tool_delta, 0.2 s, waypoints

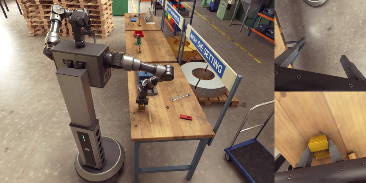R 60 1145 1182, 0 100 0, 98 0 -18, 38. L -481 716 1715, 0 100 0, -97 0 24, 110. Base. Camera 1163, 1 62 78, 100 -1 0

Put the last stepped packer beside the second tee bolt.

R510498481500500512492 L500501500 B500500500
